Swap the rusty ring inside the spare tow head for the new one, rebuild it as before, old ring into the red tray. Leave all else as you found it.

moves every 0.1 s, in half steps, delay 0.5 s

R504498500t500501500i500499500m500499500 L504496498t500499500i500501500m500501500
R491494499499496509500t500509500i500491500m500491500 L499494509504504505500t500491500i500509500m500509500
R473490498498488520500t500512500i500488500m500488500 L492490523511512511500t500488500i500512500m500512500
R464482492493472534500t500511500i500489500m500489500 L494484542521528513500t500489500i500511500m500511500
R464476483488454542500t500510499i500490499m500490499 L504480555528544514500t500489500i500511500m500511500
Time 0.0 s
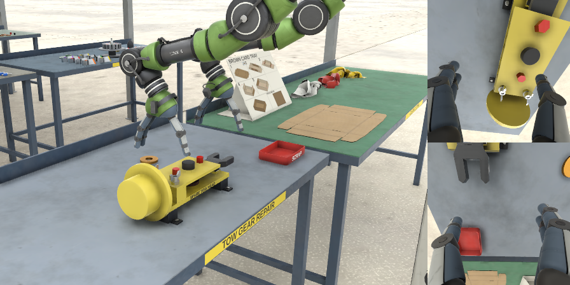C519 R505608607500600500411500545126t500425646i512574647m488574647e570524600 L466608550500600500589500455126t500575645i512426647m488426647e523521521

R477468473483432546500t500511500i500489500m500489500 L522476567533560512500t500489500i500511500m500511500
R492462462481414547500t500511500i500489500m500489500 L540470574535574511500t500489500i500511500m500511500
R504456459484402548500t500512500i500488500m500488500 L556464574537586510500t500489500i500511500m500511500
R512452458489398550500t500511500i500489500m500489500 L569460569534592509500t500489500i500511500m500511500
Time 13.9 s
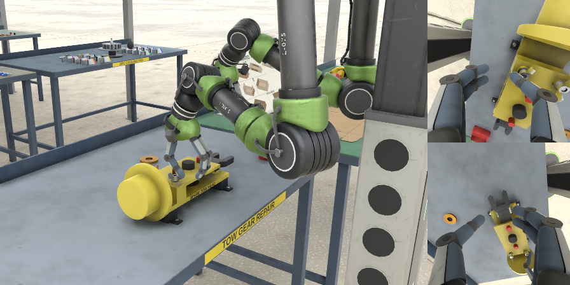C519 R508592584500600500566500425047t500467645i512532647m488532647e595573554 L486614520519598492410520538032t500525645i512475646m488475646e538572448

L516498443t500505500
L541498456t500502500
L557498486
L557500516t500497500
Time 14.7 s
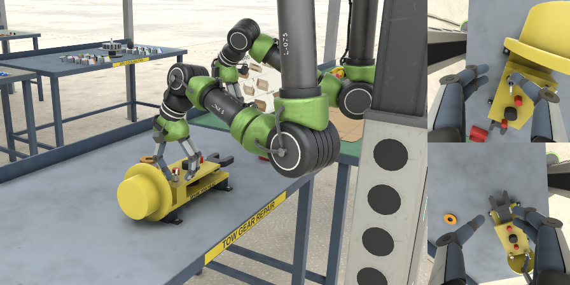C519 R508592585500600500566500425047t500467645i512532647m488532647e596573554 L482614515519598492410520539039t500532646i512475646m488475646e542571447

L446498519
L445500488
L463500459t500506502
L488500442
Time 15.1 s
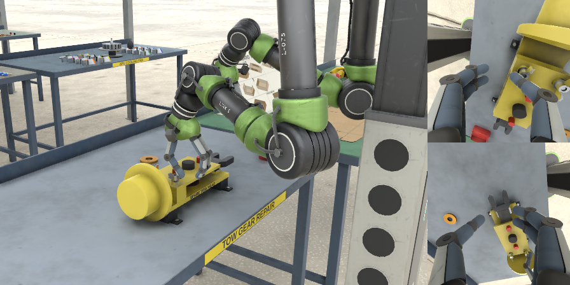C519 R508592584500600500566500425047t500467645i512532647m488532647e595573554 L486614520519598492410520538032t500524645i512475646m488475646e538572448

L521498444t500504501
L545498458
L558498488
L555498519t500497500
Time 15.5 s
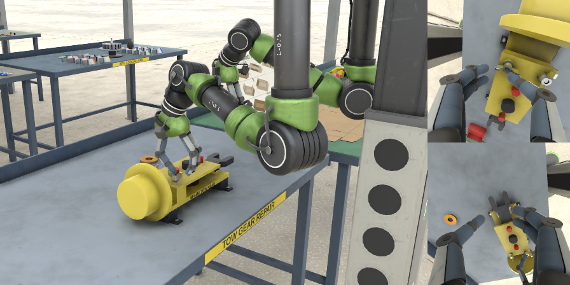C519 R508592585500600500566500425047t500467645i512532647m488532647e596573554 L479614522519598492410521539032t500525645i512475646m488475646e536573453

L535498545t500495499
L510498561
L479498556t500496499
L457500541t500498500
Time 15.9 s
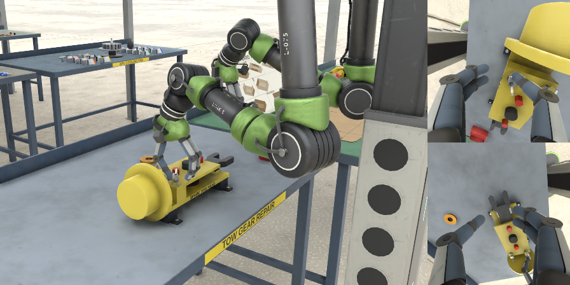C519 R508592585500600500566500425047t500467645i512532647m488532647e596573554 L483613515519598492410520539039t500531646i512475646m488475646e542571446

L447500512
L448498481t500501500
L470498452t500501500
L491498445501500502500
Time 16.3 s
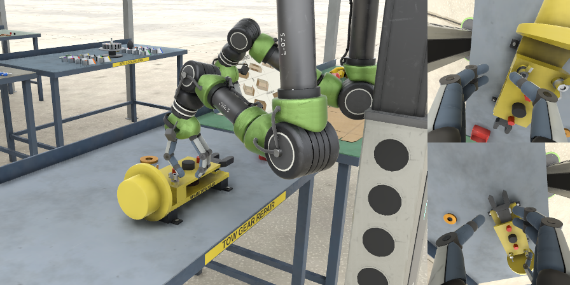C519 R508592585500600500566500425047t500467645i512532647m488532647e595573554 L486613521519598492410520538032t500524645i512475646m488475646e538572448

L500504468502500508500t500501500
L496510505505500513500
L491512528507500517500
L489512534506500515500
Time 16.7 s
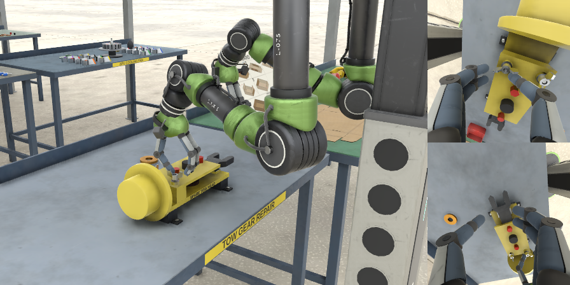C519 R508592585500600500566500425047t500467645i512532647m488532647e596573554 L478613521519598492410521538033t500526645i512475646m488475646e536573453

L493508525
hold
hold
L502500499501500502500
